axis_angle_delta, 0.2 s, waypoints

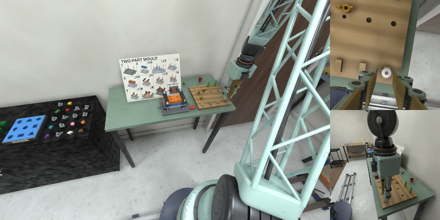R 636 -373 83, 0 1 -100, 0 -100 -1, 34. Camera 56 195 726, 63 -13 -76, -20 -98 0

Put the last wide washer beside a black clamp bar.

position: -0.2 -0.1 -0.1; rotation: -0.88 0.47 -0.03 0.8
